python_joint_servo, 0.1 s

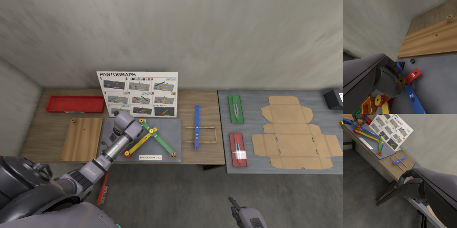R joints -38 27 131 41 -57 -34, 251 -270 166, 0 0 -100, 70 71 0, 0, tips 33 78 95, 26 110 121, 5 40 64, -11 37 59, -27 36 54. L joints -13 10 89 1 -112 164, 192 394 49, 0 0 -100, 97 -26 0, 17, tips 15 -31 124, 22 -64 125, 5 -61 125, -12 -43 56, -28 -40 51. Torso joints 623. Base. Head 35 68. Camera 207 33 939, 31 22 -93, 57 -82 0
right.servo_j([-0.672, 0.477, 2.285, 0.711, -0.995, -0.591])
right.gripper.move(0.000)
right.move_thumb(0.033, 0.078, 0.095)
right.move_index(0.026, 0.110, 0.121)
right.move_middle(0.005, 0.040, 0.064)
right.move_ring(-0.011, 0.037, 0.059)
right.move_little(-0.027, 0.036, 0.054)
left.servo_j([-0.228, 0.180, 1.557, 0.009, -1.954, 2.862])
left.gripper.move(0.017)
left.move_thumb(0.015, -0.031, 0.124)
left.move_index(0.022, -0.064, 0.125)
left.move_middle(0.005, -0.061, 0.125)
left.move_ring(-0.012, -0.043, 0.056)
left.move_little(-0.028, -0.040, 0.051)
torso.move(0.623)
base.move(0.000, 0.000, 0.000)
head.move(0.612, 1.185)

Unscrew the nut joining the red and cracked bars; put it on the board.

right.servo_j([-0.671, 0.476, 2.285, 0.710, -0.997, -0.590])
right.move_thumb(0.033, 0.078, 0.094)
right.move_middle(0.005, 0.040, 0.065)
left.servo_j([-0.223, 0.194, 1.556, 0.051, -1.965, 2.898])
left.gripper.move(0.016)
left.move_thumb(0.015, -0.030, 0.124)
left.move_index(0.022, -0.065, 0.126)
left.move_middle(0.005, -0.062, 0.125)
left.move_ring(-0.012, -0.042, 0.057)
left.move_little(-0.027, -0.040, 0.051)
